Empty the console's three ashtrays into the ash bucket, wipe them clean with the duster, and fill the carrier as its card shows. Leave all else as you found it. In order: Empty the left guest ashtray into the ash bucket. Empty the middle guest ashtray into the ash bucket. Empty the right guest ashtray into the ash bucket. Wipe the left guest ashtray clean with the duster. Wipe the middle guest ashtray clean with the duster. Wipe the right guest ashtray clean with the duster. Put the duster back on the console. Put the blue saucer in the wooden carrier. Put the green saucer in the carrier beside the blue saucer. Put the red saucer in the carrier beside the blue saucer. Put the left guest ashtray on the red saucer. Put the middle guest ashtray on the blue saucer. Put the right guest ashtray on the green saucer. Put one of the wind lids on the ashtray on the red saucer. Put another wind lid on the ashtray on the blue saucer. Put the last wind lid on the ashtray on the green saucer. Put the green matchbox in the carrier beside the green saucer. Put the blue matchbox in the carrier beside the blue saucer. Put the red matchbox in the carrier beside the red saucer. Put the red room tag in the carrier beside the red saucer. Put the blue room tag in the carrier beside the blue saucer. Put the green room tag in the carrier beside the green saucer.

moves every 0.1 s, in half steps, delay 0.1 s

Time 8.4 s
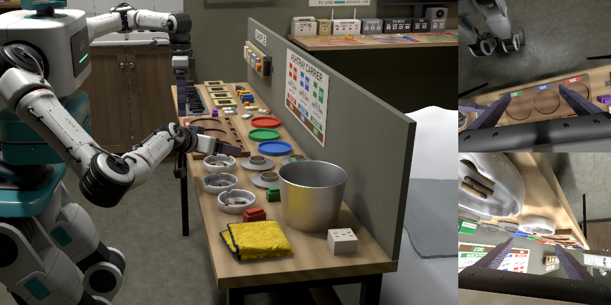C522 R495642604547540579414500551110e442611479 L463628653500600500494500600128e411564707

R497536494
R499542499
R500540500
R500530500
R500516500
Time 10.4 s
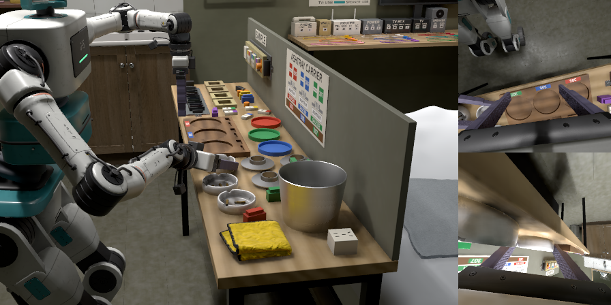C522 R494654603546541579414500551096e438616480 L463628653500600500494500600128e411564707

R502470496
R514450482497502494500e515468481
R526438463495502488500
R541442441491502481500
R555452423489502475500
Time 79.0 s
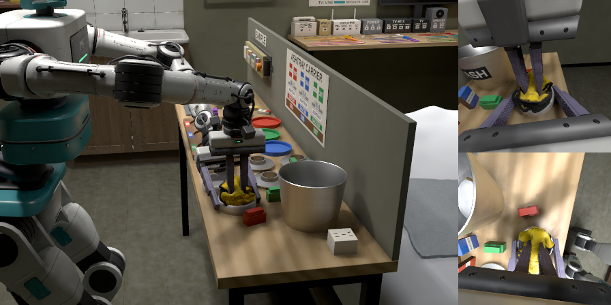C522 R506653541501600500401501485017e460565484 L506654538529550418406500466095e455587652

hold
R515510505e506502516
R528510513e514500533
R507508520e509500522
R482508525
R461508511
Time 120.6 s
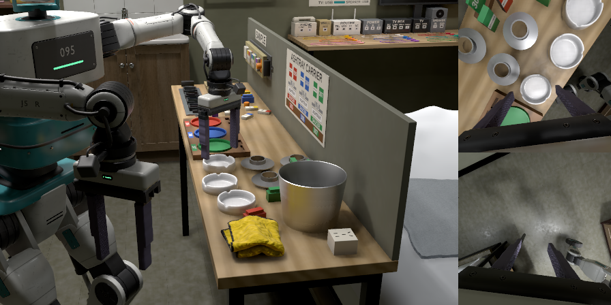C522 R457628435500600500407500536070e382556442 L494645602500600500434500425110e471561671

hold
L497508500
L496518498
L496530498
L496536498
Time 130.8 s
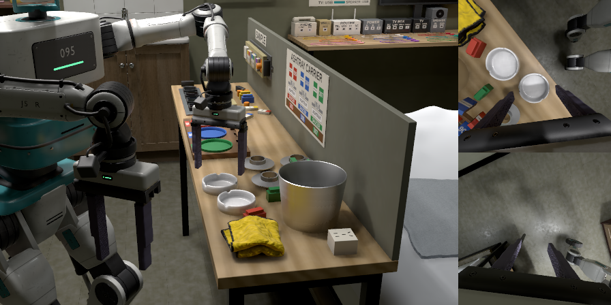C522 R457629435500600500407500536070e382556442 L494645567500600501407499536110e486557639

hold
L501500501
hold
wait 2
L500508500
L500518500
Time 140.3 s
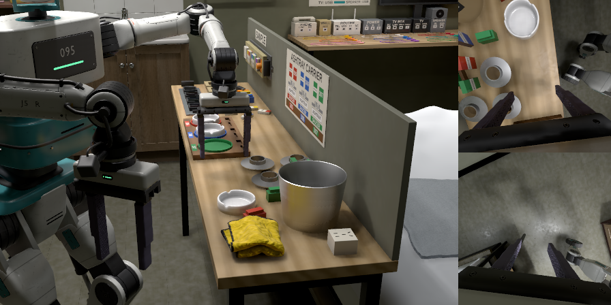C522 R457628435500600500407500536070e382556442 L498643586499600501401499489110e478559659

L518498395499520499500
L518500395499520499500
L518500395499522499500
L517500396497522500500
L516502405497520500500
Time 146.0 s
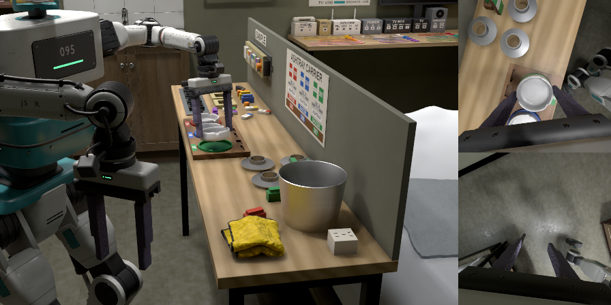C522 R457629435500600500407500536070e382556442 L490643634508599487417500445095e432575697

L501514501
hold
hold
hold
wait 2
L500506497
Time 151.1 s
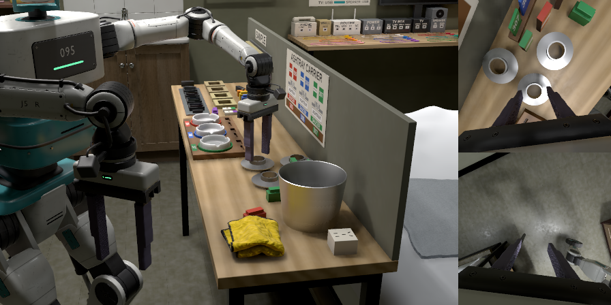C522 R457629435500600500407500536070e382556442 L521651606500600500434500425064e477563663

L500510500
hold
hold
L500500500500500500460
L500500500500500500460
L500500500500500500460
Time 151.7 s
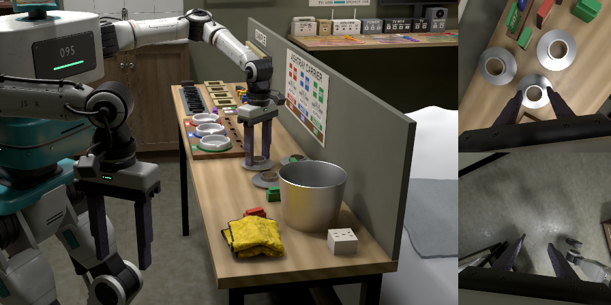C522 R457629435500600500407500536070e382556442 L521654606500600500434500425064e477564662

L500500500500500500460
L500500500500500500490
L500500500500500500490
L500500500500500500490
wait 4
L499486501
L498470504
L494446514500498500500
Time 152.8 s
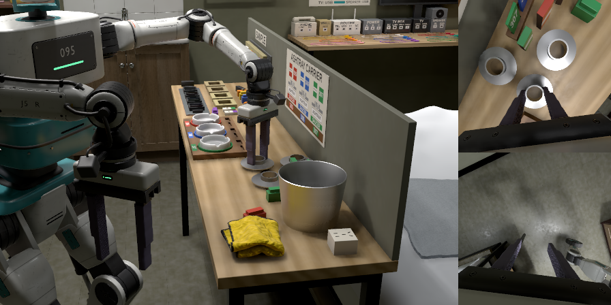C522 R457629435500600500407500536070e382556442 L521653606500600500434500425047e477563663

L486430529
L473438557500496500500
L460460582500492500500
L456482594499490499500
L455496597500492500500
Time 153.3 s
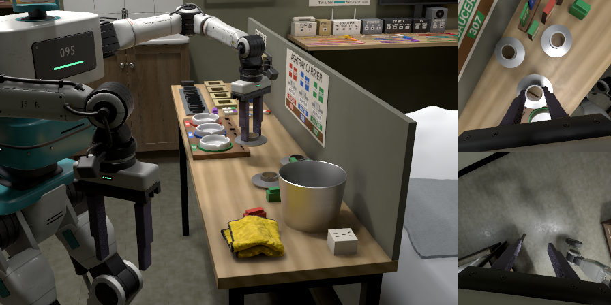C522 R457629435500600500407500536070e382556442 L515638618501600500437500423047e467562676

L454500598500492500500
L454500598500492500500
L454500598500492500500
L454500598500492500500e407542538
L452502600500490500500e408542529
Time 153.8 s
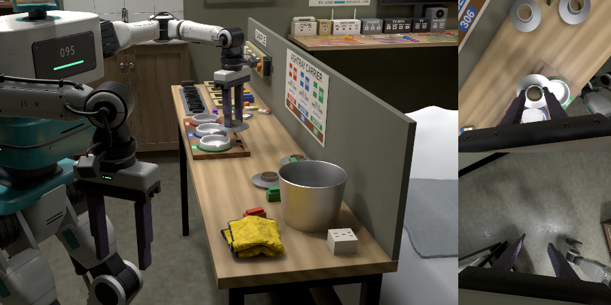C522 R457628435500600500407500536070e382556442 L503638645503600498443500418047e442571693

L454502598500490500500e407538522
L454500598500492500500e414536513
L454500598500492500500
L454500598501492499500
L454500595501492499500e431518498
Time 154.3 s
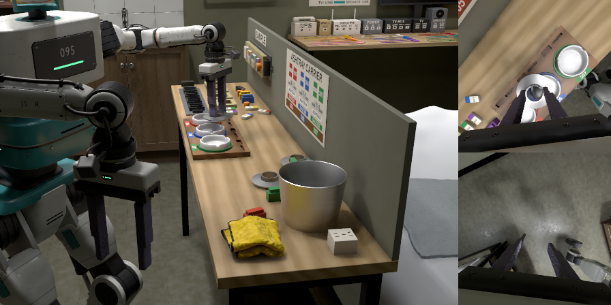C522 R457629435500600500407500536070e382556442 L490638673504600497450500413047e417581699

L462502583500492500500e448516496
L470504565500494500500e463510495
L483510537
L495516512
L500516503
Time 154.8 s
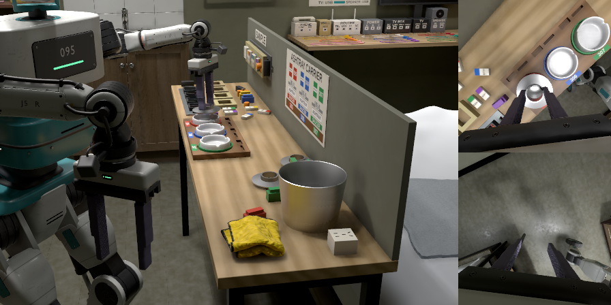C522 R457628435500600500407500536070e382556442 L480639693505600497455500411047e403585698

L500514500
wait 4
L500500500
hold
hold
L500504500
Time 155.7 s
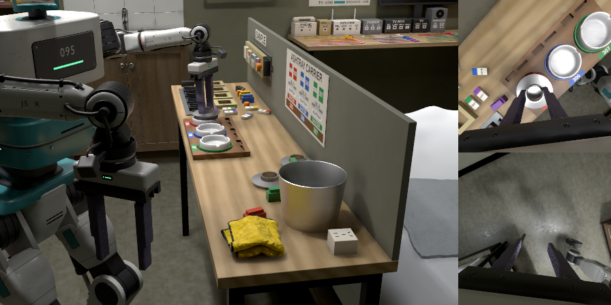C522 R457629435500600500407500536070e382556442 L480642693505600498455500411047e403585698

L500510500
L497510503
L494508503
L497508500503500506500
L501510499505500509500
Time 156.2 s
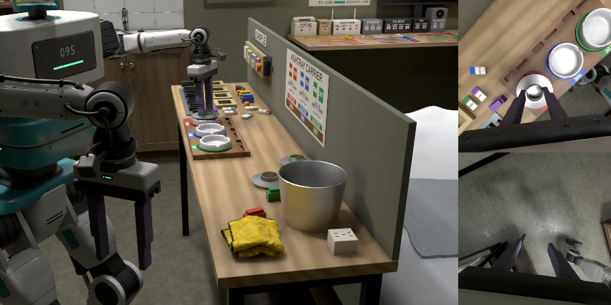C522 R457628435500600500407500536070e382556442 L480644693504600498455500411047e402585698

L503506500504500507500
hold
hold
L500500500500500500510
hold
hold
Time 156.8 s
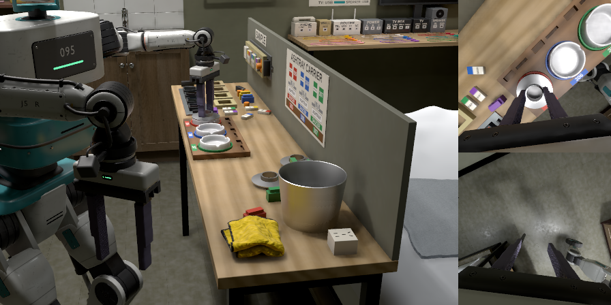C522 R457629435500600500407500536070e382556442 L480645693500600500455500411047e405583698

hold
hold
L500490500
L502478496500500500507
L517468480499502499500e517502501
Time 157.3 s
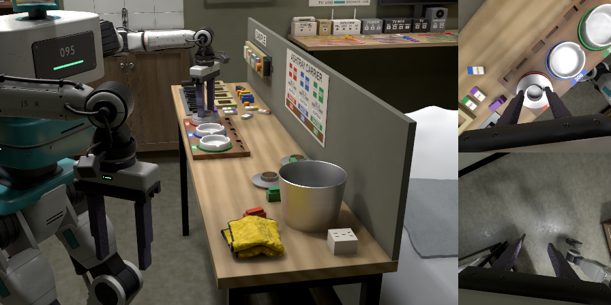C522 R457629435500600500407500536070e382556442 L480644693500600500455500411057e405583698

L535468461496504496500e531500502
L551480440495506491500e541498501
L562494425493506490500e551494500
L566500418493506490500e558488499
L568502417493506490500e561488496
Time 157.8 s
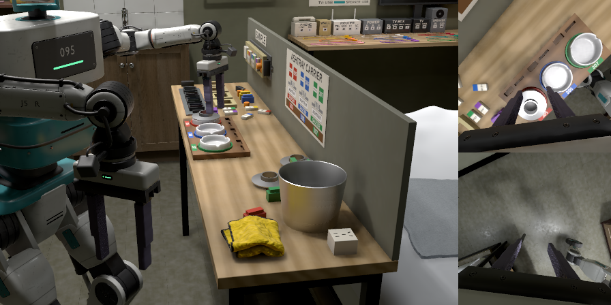C522 R457628435500600500407500536070e382556442 L490638680505600496451499413064e414582699

L568500417492508488500e561486493
L569500419492508488500e560480492
L568500420492508488500e560476489
L568500420491506490500e560474486
L568500420491506490500
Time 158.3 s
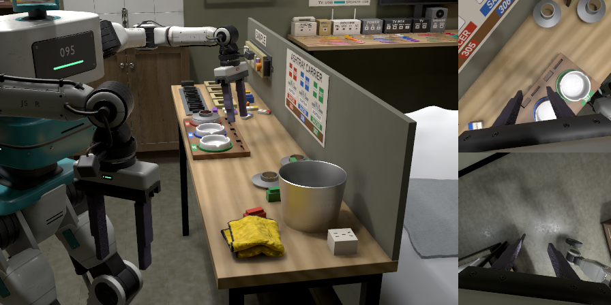C522 R457628435500600500407500536070e382556442 L509639658514598489445499416064e432577697

L569500419492508488500
L568500417492508488500
L566500418492508488500
L568498420492506488500
L568500420492506488500
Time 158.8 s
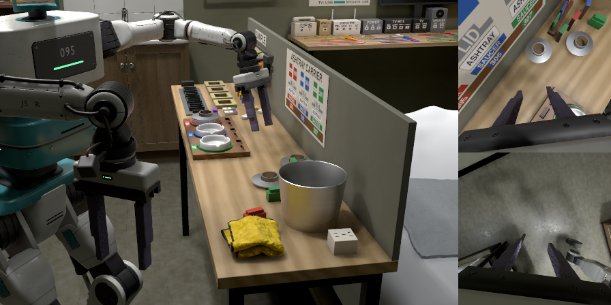C522 R457629435500600500407500536070e382556442 L528639635523596481439499420064e451568689

L569500419492508488500
L566500421492508488500e558476448
L559512431493506490500
L548524443495504491500
L529530466
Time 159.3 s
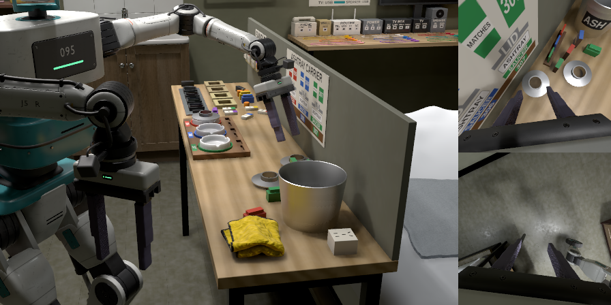C522 R457628435500600500407500536070e382556442 L546640613530592473434499425064e467561675

L513524485
L504512496
L501504501
hold
hold
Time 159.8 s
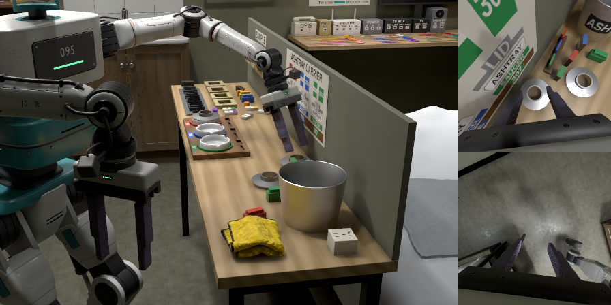C522 R457629435500600500407500536070e382556442 L550645608531591472434500425064e472562670

hold
L500508500
L501516501
L501528501
L501534501
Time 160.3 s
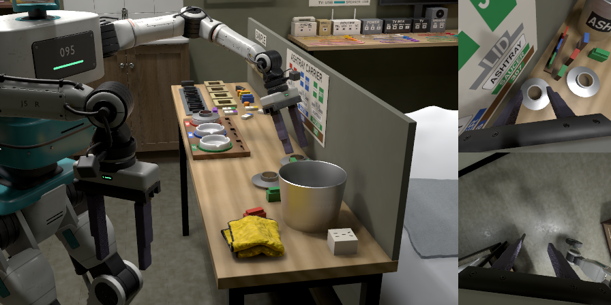C522 R457629435500600500407500536070e382556442 L550646609531591472434500425064e472563670

L500530500
L500520500
L500510500
hold
hold
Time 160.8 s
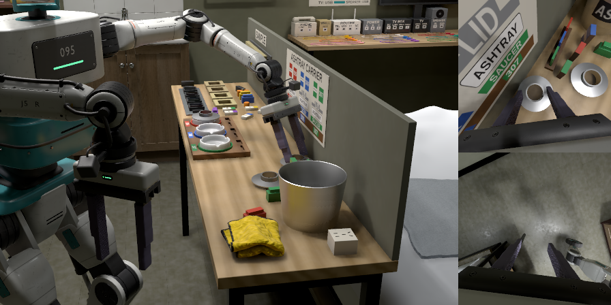C522 R457629435500600500407500536070e382556442 L551653609531591472434500425064e473565669

L500500500500500500460
L500498500500500500460
L500500500500500500460
hold
L500500500500500500460
L500500500500500500490
L500500500500500500490
L500500500500500500490
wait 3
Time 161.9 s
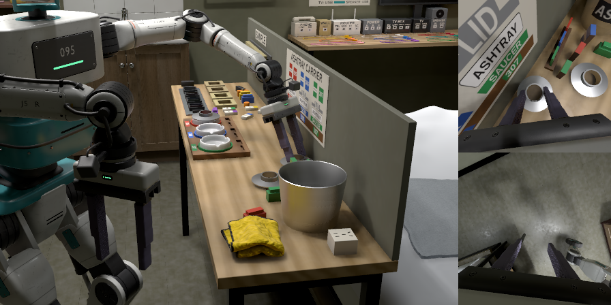C522 R457629435500600500407500536070e382556442 L551653609531591472434500425047e473565669

hold
L499486501
L496472504500502500500
L479458516499508499500
L459452535499514499500
L436462552499522499500
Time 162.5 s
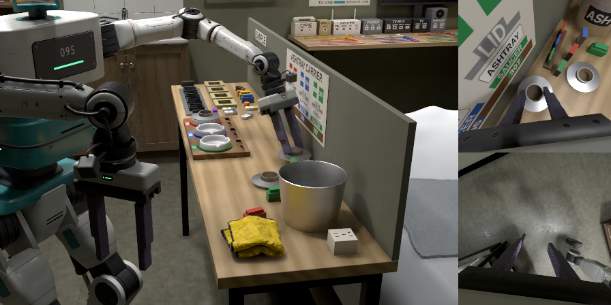C522 R457629435500600500407500536070e382556442 L547646611531590470431500428047e470564673

L423478564499528501500
L417484569499530501500
L414486569499530501500
L414486569497530500500e408534548
L414486569497530500500e410540538
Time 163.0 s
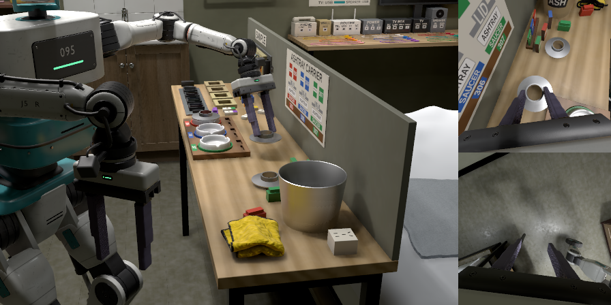C522 R457629435500600500407500536070e382556442 L526640629523590462415500448047e448569691

L414486569499530501500e415540528
L414486569499532501500e423538519
L414488569500532500500
L414486569499530501500
L414486572499530501500
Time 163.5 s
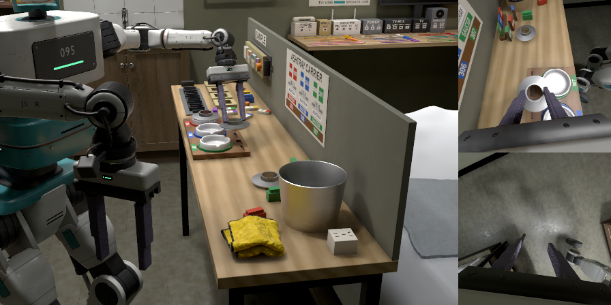C522 R457629435500600500407500536070e382556442 L502636648512589456403501474047e424579698

L417490569499528501500e439518501
L436506555499522501500e455520498
L456522537500514500500
L476526521501506501500
L491522508
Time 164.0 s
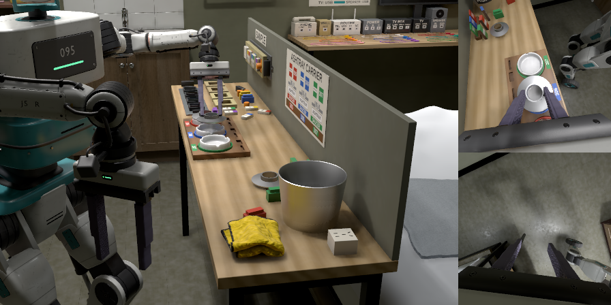C522 R457628435500600500407500536070e382556442 L485637663504588453400501493047e408584698

L499518501
L500514500
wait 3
L500500500
hold
hold
L500506500
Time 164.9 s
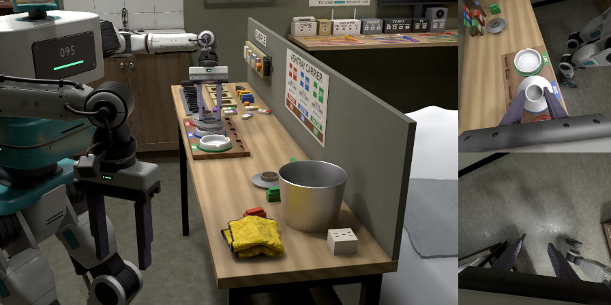C522 R457629435500600500407500536070e382556442 L485641663503588453400500494047e408584698

L501510501
L501510504
L500508506
L500508503506500500500
L501508499510500499500
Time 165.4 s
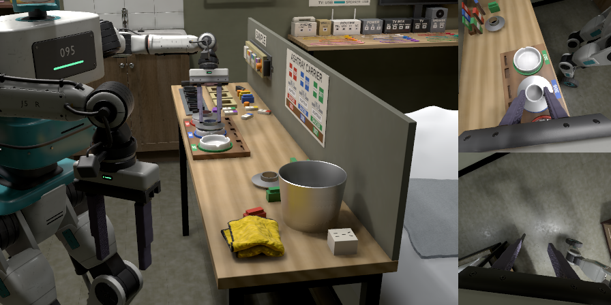C522 R457629435500600500407500536070e382556442 L485643664503588453400500494047e408584698

L502504496507500499500
hold
L500502500
hold
L500502500500500500510
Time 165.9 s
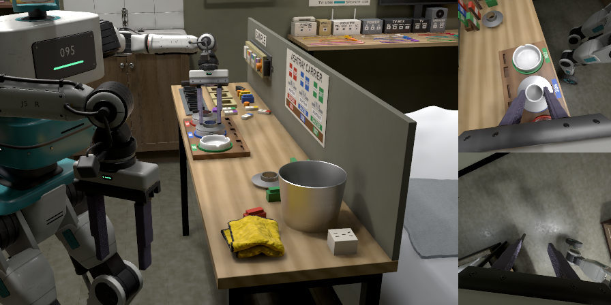C522 R457629435500600500407500536070e382556442 L485644664503590457400500494047e408583699

hold
hold
hold
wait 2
L500498500
L500486500
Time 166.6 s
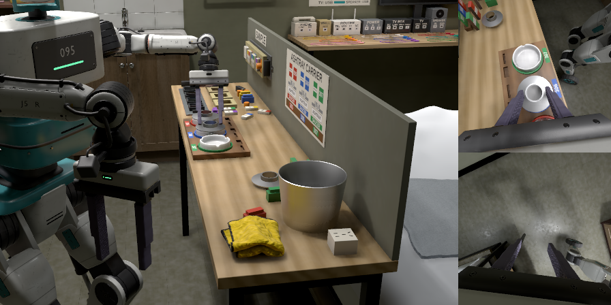C522 R457629435500600500407500536070e382556442 L485644664503590457400500494057e408583699

L502476496503500500507
L511470476506502500500e520496501
L524472452507504499500e541494501
L538484428510506499500e561480502
L543496413511508501500e581476497
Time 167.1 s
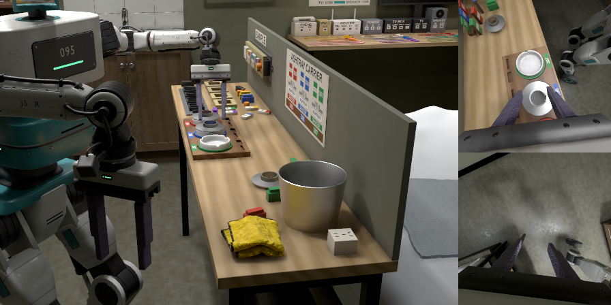C522 R457628435500600500407500536070e382556442 L487638658503592461400501495064e412582699

L544502409513508499500
L546502407514508498500
L546504407513508499500
L547502406511508498500
L547502409511508498500
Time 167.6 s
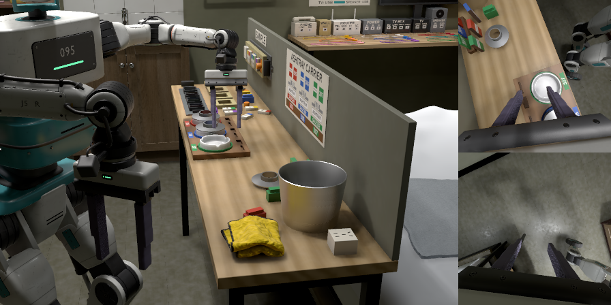C522 R457628435500600500407500536070e382556442 L500638633500596473400501503064e438572695

L547502409513508499500
L546502407514508498500
L546502407513508496500e591462415
L546502407511508498500
L547500409511508498500
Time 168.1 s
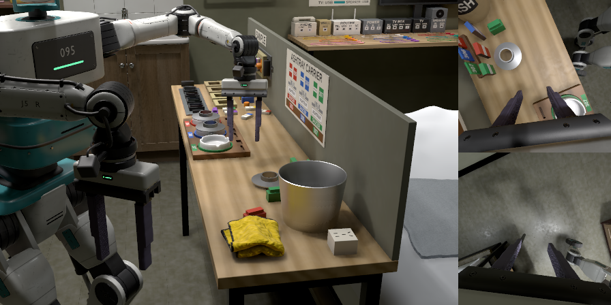C522 R457629435500600500407500536070e382556442 L513639608499599486401501511064e467561676

L546502407513508499500
L547504409513508496500
L541512417510508496500
L533524432509506498500
L522530459504504499500
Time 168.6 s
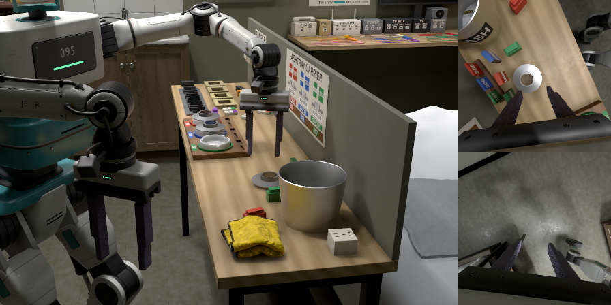C522 R457629435500600500407500536070e382556442 L525641583499600498402500518064e484558645

L511526482
L504514496
hold
L500500500
hold
